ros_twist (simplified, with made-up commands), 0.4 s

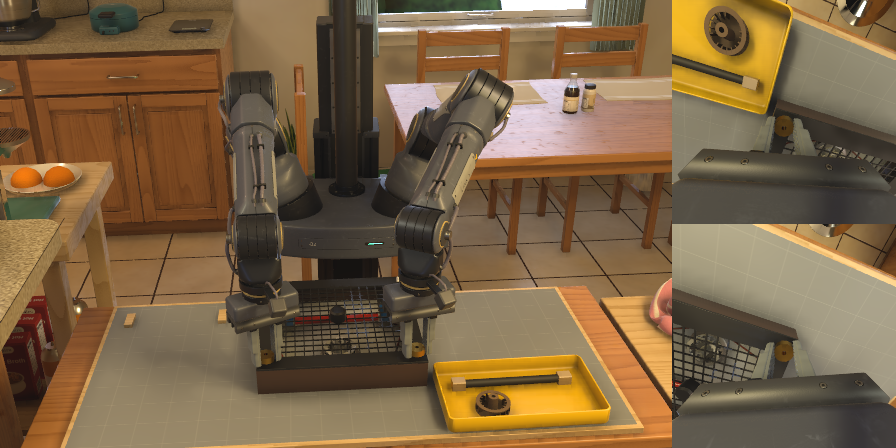R 623 -139 831, 0 0 -100, 47 -88 0, 25. L 606 116 831, 0 0 -100, 29 -96 0, 25. Base. Camera 1688 1 1592, -90 -2 -44, -1 100 -2

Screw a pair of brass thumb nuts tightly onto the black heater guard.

right_twist: {linear: {x: 0.000, y: -0.001, z: 0.000}, angular: {x: 0.00, y: 0.00, z: -0.34}}
right_gripper: {position: 0.040}
left_twist: {linear: {x: 0.001, y: -0.001, z: 0.000}, angular: {x: 0.01, y: -0.01, z: -1.32}}
left_gripper: {position: 0.035}
cmd_vel: {linear: {x: 0.000, y: 0.000}, angular: {z: 0.000}}
